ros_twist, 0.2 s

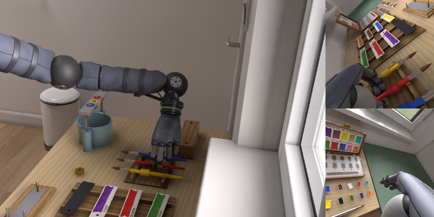R 437 61 1019, 0 0 -100, 100 0 0, 96, tips 15 -12 123, 21 106 124, 4 106 125, -13 107 122, -28 104 102. L 289 687 796, 0 0 -100, -68 73 0, 16, tips 15 -31 124, 24 -62 125, 7 -61 125, -10 -40 67, -22 -39 60. Base. Camera 1062 119 1411, -73 54 -42, 58 82 4

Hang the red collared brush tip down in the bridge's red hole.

right_twist: {linear: {x: 0.000, y: 0.000, z: 0.000}, angular: {x: 0.00, y: 0.00, z: 0.00}}
right_gripper: {position: 0.096}
right_thumb: {thumb_x: 0.000, thumb_y: 0.000, thumb_z: 0.000}
right_index: {index_x: 0.000, index_y: 0.000, index_z: 0.000}
right_middle: {middle_x: 0.000, middle_y: 0.000, middle_z: 0.000}
right_ring: {ring_x: 0.000, ring_y: 0.000, ring_z: 0.000}
right_little: {little_x: 0.000, little_y: 0.000, little_z: 0.000}
left_twist: {linear: {x: -0.001, y: 0.001, z: -0.016}, angular: {x: 0.00, y: 0.00, z: 0.00}}
left_gripper: {position: 0.009}
left_thumb: {thumb_x: 0.001, thumb_y: -0.012, thumb_z: 0.000}
left_index: {index_x: 0.000, index_y: 0.018, index_z: 0.000}
left_middle: {middle_x: 0.000, middle_y: 0.017, middle_z: 0.000}
left_ring: {ring_x: 0.000, ring_y: 0.000, ring_z: 0.000}
left_little: {little_x: 0.000, little_y: 0.000, little_z: 0.000}
cmd_vel: {linear: {x: 0.000, y: 0.000}, angular: {z: 0.00}}
